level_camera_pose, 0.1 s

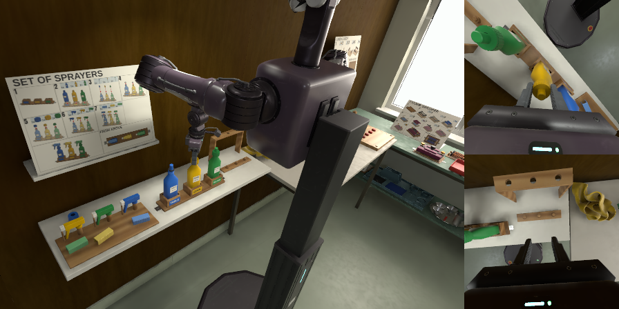R 191 639 1269, -13 98 13, 72 0 70, 40. L -72 701 1035, 0 100 1, -7 1 -100, 35. Base. Camera 1691, 7 53 84, 99 -13 0
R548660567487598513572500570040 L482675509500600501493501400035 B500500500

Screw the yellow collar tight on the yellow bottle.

L482675509500600500449500414025
